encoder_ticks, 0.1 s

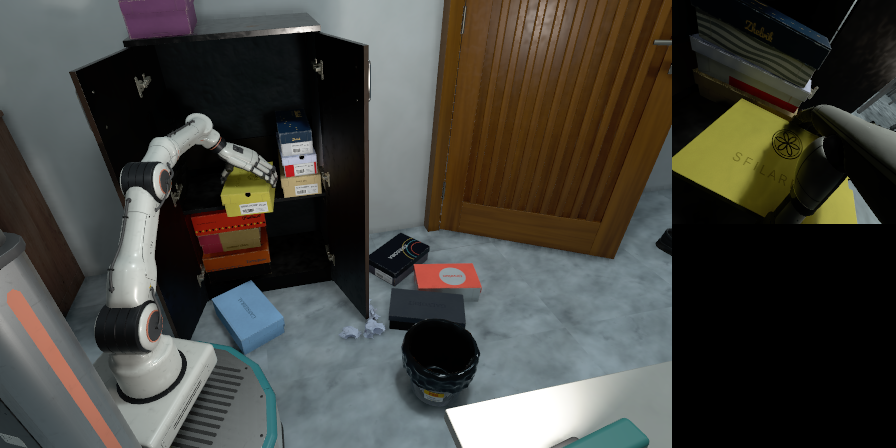R joints -11 42 55 -60 84 71, 833 39 577, 17 9 -98, 33 -94 -3, 136, tips 22 -28 166, 30 164 167, 6 163 169, -18 163 165, -40 162 134. Torso joints 25. Base. Camera -456 -646 1315, 80 21 -56, 23 -97 -5
1919,2528,2679,1368,3000,2853,136,22,-28,166,30,164,167,6,163,169,-18,163,165,-40,162,134,25,0,0,2048

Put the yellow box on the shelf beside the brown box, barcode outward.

1917,2581,2595,1363,3022,2832,136,20,0,174,29,152,172,7,152,171,-17,158,167,-40,164,133,25,0,0,2048
